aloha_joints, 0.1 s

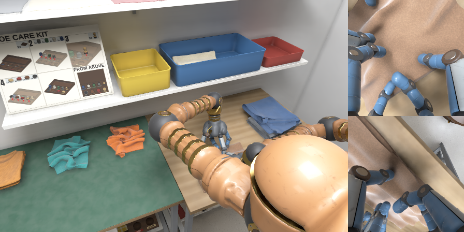R joints 32 56 -109 128 32 -100 7, 479 10 23, 34 -1 -94, 1 100 0, 75, tips 0 -47 179, -20 0 142, -1 48 178, -68 0 179. L joints 17 76 -103 75 96 -85 -33, 647 7 22, -33 0 -94, 1 100 0, 75, tips 0 47 178, 68 0 179, 0 -48 178, 20 0 142. Torso joints 345. Base. Camera -34 492 920, 73 -26 -64, -34 -94 1
[0.302, 1.333, -1.789, 1.307, 1.678, -1.477, -0.583, 0.39, 0.000, 0.047, 0.178, 0.068, 0.000, 0.179, 0.000, -0.048, 0.178, 0.020, 0.000, 0.142, 0.558, 0.982, -1.900, 2.228, 0.561, -1.749, 0.115, 0.39, 0.000, -0.047, 0.179, -0.020, 0.000, 0.142, -0.001, 0.048, 0.178, -0.068, 0.000, 0.179, 0.345, 0.000, 0.000, 0.000]

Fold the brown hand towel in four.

[0.302, 1.330, -1.792, 1.307, 1.674, -1.473, -0.584, 0.37, 0.000, 0.041, 0.179, 0.070, 0.000, 0.179, 0.000, -0.044, 0.179, 0.020, 0.000, 0.142, 0.559, 0.981, -1.900, 2.224, 0.563, -1.747, 0.113, 0.39, 0.000, -0.048, 0.179, -0.020, 0.000, 0.142, 0.000, 0.048, 0.179, -0.070, 0.000, 0.179, 0.344, 0.000, 0.000, 0.000]
